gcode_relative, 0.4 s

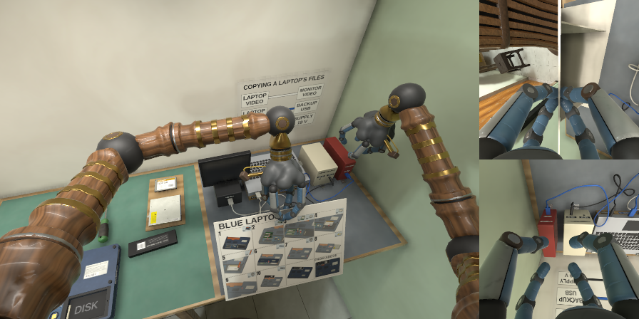R 745 -451 262, 33 2 -94, 47 86 18, 60, tips 0 -40 179, 39 0 179, 0 40 179, -40 0 179. L 455 -136 252, -49 -10 -87, 46 82 -35, 6, tips 0 13 177, 13 -1 176, 1 -13 176, -12 1 176. Base. Camera 118 -3 863, 68 0 -73, 0 -100 0

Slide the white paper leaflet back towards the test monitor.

T1 G91 G1 X0.0 Y0.0 Z0.0 A0.0 B0.0 C0.0 S60.5
T2 G91 G1 X8.7 Y2.7 Z1.8 A0.0 B0.0 C0.0 S0.0
T2 M100 (index) 1.2 0.0 0.1
T2 M100 (middle) 0.1 -0.9 0.9
T2 M100 (ring) -1.2 -0.3 0.9
